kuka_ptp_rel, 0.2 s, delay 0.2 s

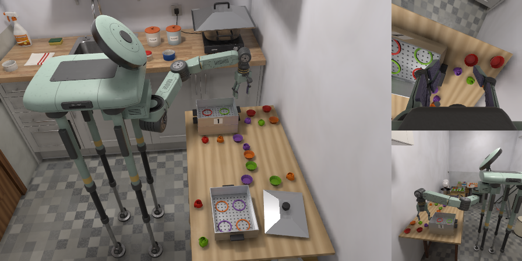R joints -73 101 83 75 80 100 65, 716 335 284, -1 -1 -100, 93 36 -1, 72. Torso joints 600. Base. Camera 429 -1138 1311, 0 75 -66, 100 -4 -4

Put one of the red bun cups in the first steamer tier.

PTP_REL {A1 3.91, A2 -2.37, A3 2.00, A4 -4.74, A5 2.13, A6 -2.44, A7 6.05}
